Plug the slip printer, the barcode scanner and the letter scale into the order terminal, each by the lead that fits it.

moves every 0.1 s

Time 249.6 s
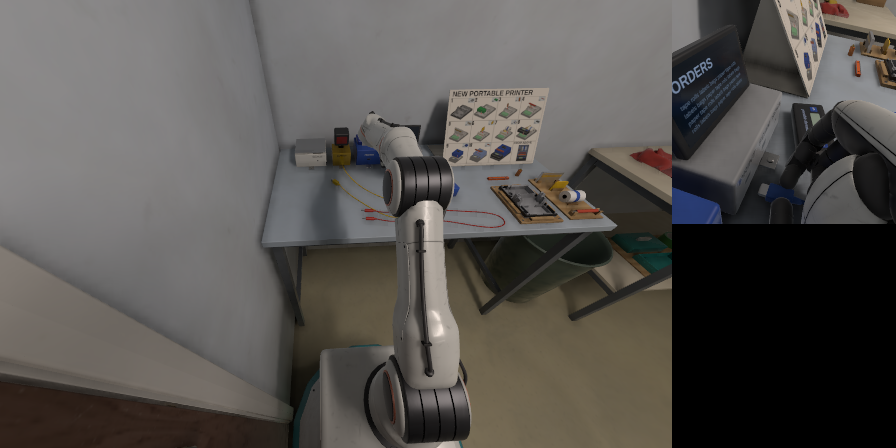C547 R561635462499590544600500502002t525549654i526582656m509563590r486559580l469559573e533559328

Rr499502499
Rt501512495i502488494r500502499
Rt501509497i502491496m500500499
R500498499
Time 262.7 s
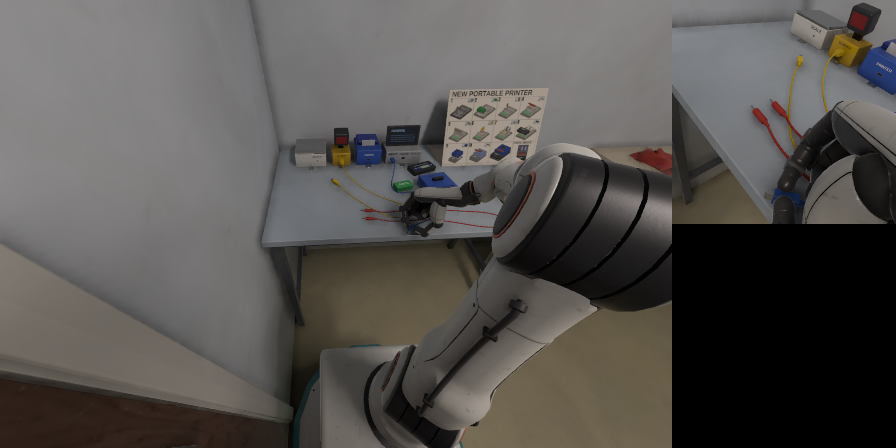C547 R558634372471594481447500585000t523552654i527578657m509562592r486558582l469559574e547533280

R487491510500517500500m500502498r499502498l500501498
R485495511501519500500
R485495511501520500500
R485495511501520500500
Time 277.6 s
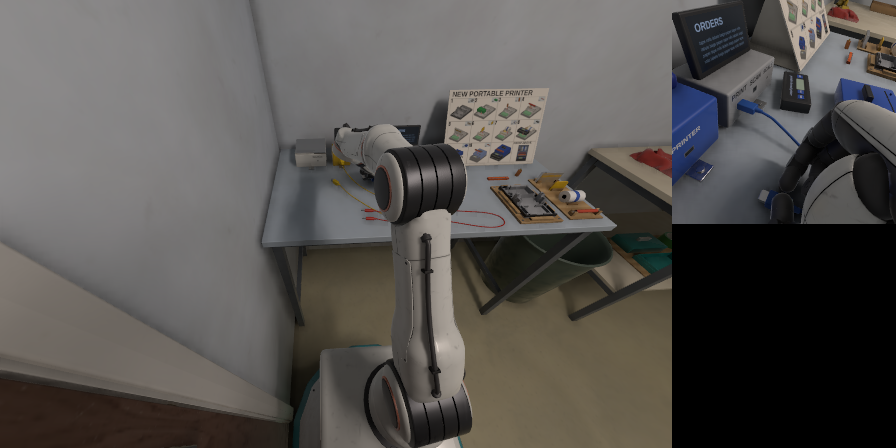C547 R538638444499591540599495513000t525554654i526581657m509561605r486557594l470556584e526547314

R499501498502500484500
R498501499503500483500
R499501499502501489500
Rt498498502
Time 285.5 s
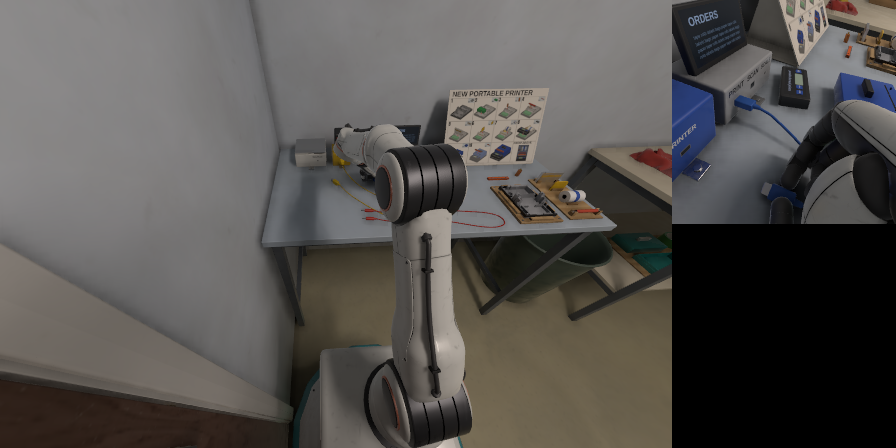C547 R538639444495591540599500512002t525550654i525584656m509562596r486559585l470557577e527547314

R500504499
R501506499
R501508499
Ri500497499
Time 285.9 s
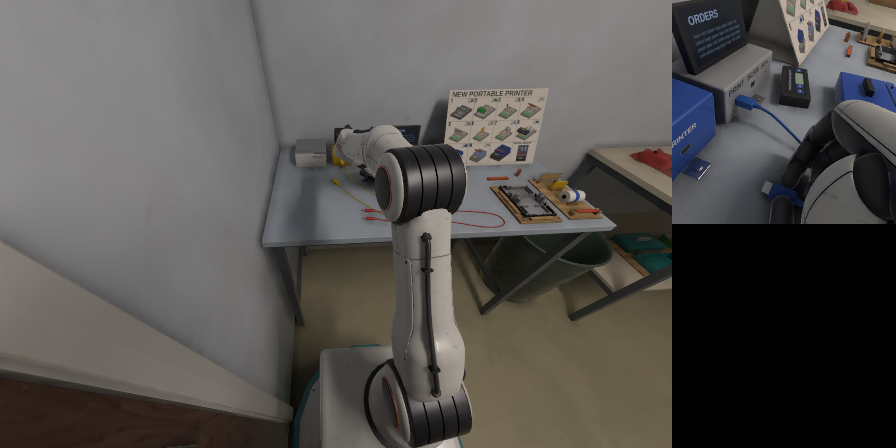C547 R538640444495591541599500512001t525551652i525584656m509562596r486559585l470557577e527547314

Rm500501499r500500499
Rt499502501m500501498r500501498l500501499
Ri501496499m500501497l500501498
R501499500500500500500m500500497r499501498l500501498
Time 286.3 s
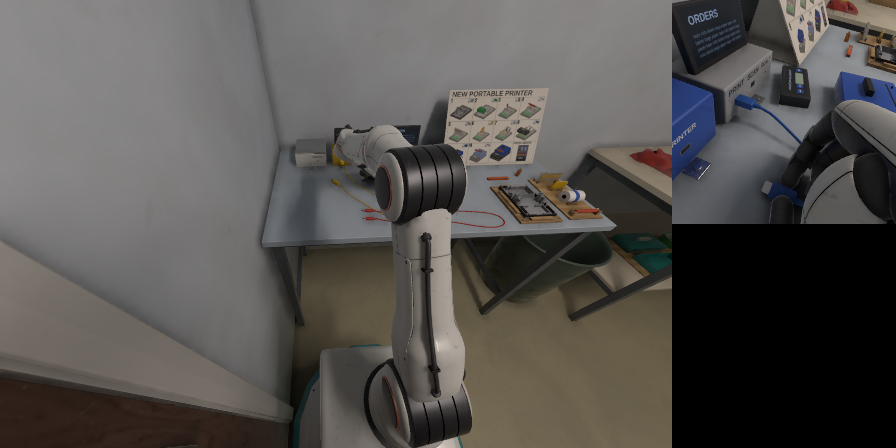C547 R538640444495591540599500512002t525550653i526584656m509563594r486559584l469558576e527547314

Rr499501498
hold
R500501499
hold
R501499499
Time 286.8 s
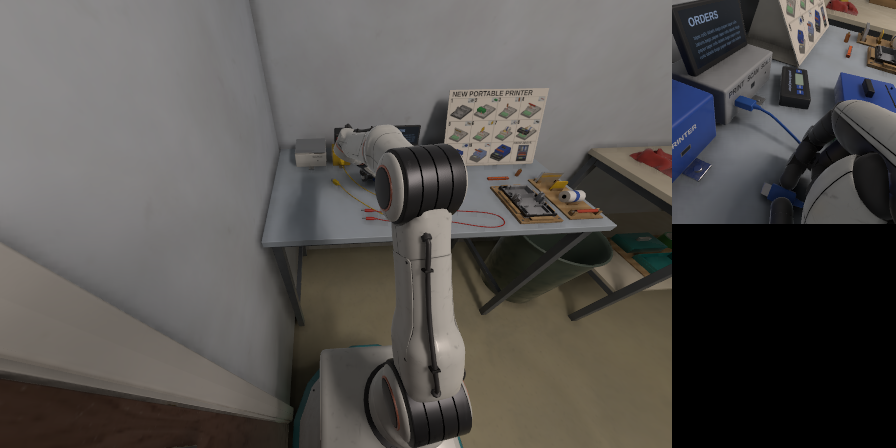C547 R538639444495591540599500512002t525550654i526583656m509563592r485560582l469558575e527547314

hold
hold
hold
Rt500502499i500499500
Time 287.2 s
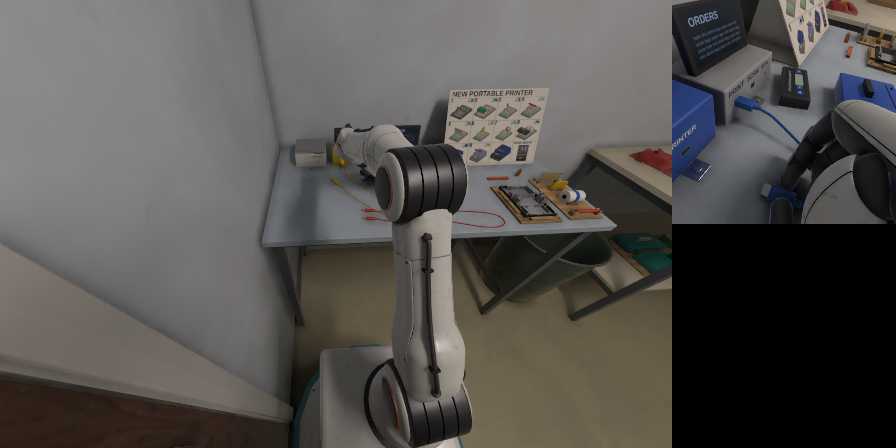C547 R538639444495591540599500512002t524549655i526583656m509563592r485560582l469558575e527547314

Rt500501500i500499500
Rt500499500i500501500
Rr501500500l499500500
hold
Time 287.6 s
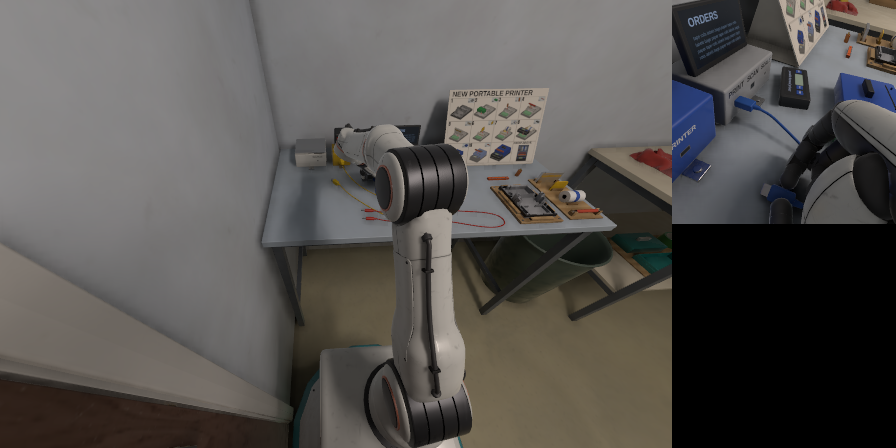C547 R539639444495591540599500512003t525549654i526584656m509563592r486560582l468558575e527547314

hold
R500496499t500496500i500504500r499500500l501500500
R500492499t500495500i499505500
R500488499500500502500t500497500m500500501r499500501l501500501
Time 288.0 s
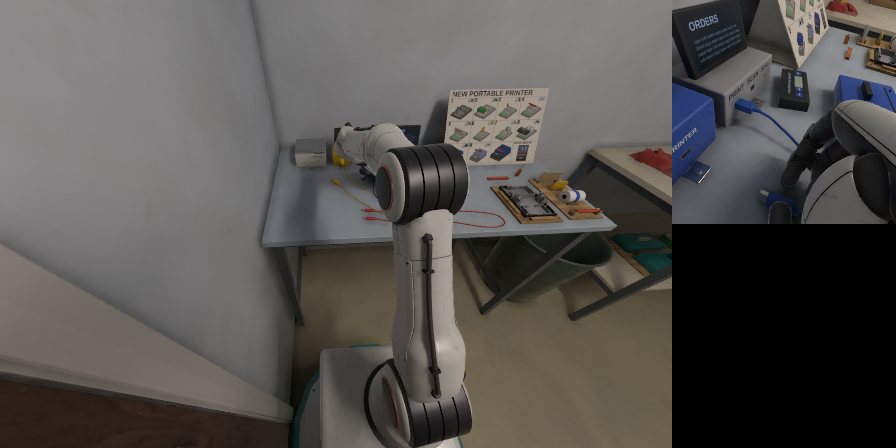C547 R538637444495591540599500512009t524545654i525588656m509563592r485560582l469558575e527547313

R499487499499500505500m500499506r500499503l501500502
R498488499499500509500m500500508l500500504
R496491499499500511500m499500508r501496506l501498506
R498494499499500508500m499500506r500497505l501498505
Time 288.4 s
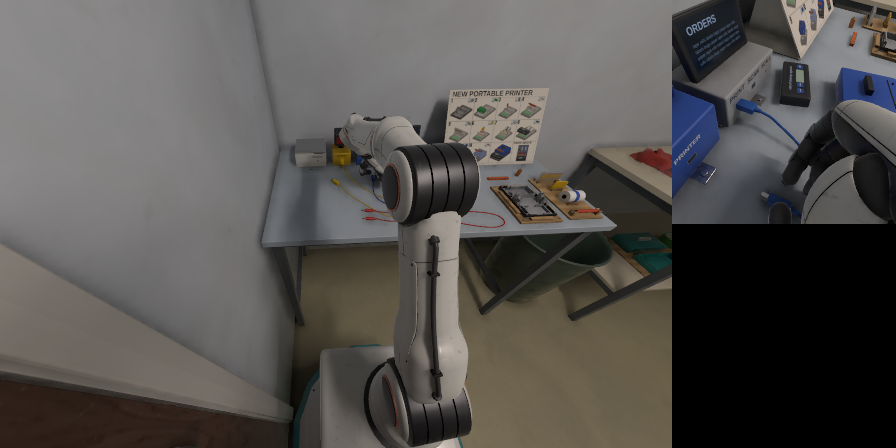C547 R536633444483591539599513511010t524544654i525589656m509562602r486556588l469557581e529545312

Rm500500503r500498504l500500502
Rm500500503r500500503l500500502
hold
Rt500503500i500497500r500501503l501499503
R501500499500501500500t500505500i500495500
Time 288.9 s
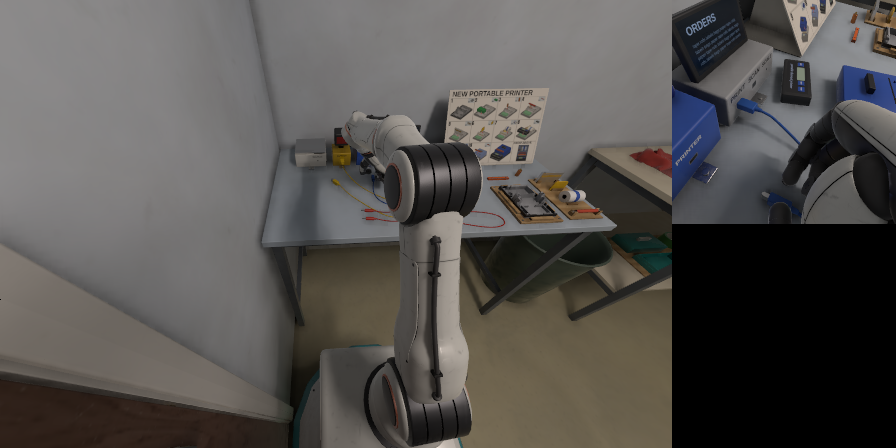C547 R536633444482591539598514511009t524545654i525589656m509562605r486556592l469556584e529545311

R502501499500502500500
R502501499501503500500t500503500i501495500
R502501498501503500500t500502500i501495500
R502501498500503500500t500502500
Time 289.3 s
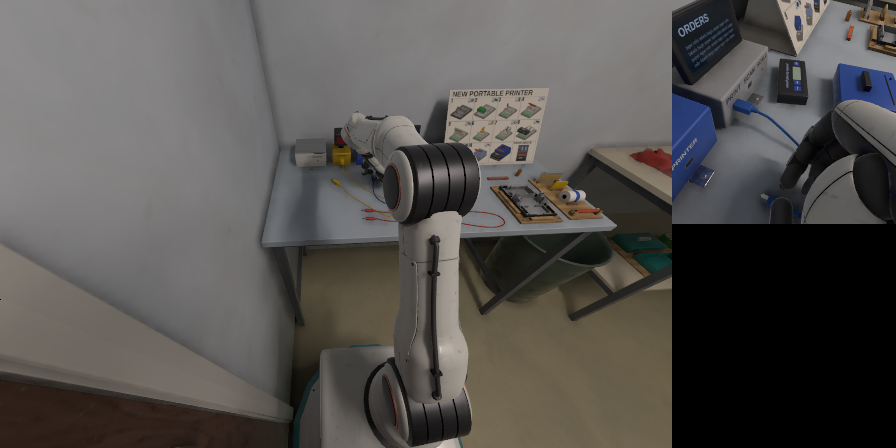C547 R537633444484590540599514508002t524550655i526583657m509562605r486557594l470556585e529545312

R502501499500503499500t500503500
R502501499500502499500t500501499i500498499m500500499r500501499l501500499
R502502499500502500500t500501500i500499500m500500501r500501500l501500500
R502502499i500499500m500500501
